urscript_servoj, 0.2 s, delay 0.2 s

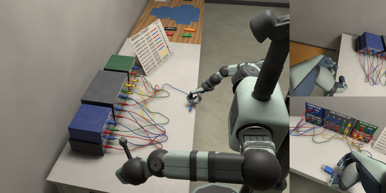R joints 109 127 45 116 32 -7 -87, 285 -395 836, 8 51 -86, 99 -16 0, 12, tips 14 21 90, 14 56 90, 5 36 62, -8 34 55. L joints 167 46 1 97 21 -52 23, 477 316 1151, -11 -84 -53, -64 -35 69, 15, tips 14 -20 91, 14 -59 92, 5 -37 62, -8 -34 55. Torso joints 763. Base. Camera 317 783 1867, 18 -74 -65, -98 -22 -1
servoj([1.9049, 2.2210, 0.7884, 2.0295, 0.5530, -0.1272, -1.5129]) # right
rq_move(216) # right
set_thumb([0.014, 0.021, 0.090]) # right
set_index([0.014, 0.056, 0.090]) # right
set_middle([0.005, 0.036, 0.062]) # right
set_ring([-0.008, 0.034, 0.055]) # right
servoj([2.9210, 0.8037, 0.0123, 1.6929, 0.3696, -0.9089, 0.4001]) # left
rq_move(207) # left
set_thumb([0.014, -0.020, 0.091]) # left
set_index([0.014, -0.059, 0.092]) # left
set_middle([0.005, -0.037, 0.062]) # left
set_ring([-0.008, -0.034, 0.055]) # left
set_torso([0.763])
set_base([0.000, 0.000, 0.0000])

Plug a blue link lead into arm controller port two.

servoj([2.0024, 2.1762, 0.6188, 1.9435, 0.4893, -0.1114, -1.5901]) # right
rq_move(217) # right
set_thumb([0.014, 0.021, 0.091]) # right
set_index([0.014, 0.057, 0.092]) # right
set_middle([0.005, 0.036, 0.063]) # right
set_ring([-0.008, 0.033, 0.056]) # right
servoj([2.9223, 0.8049, 0.0111, 1.6953, 0.3697, -0.9069, 0.3993]) # left
rq_move(206) # left
set_thumb([0.014, -0.020, 0.090]) # left
set_middle([0.005, -0.037, 0.063]) # left
set_ring([-0.008, -0.033, 0.056]) # left
set_base([0.000, 0.000, -0.0001])
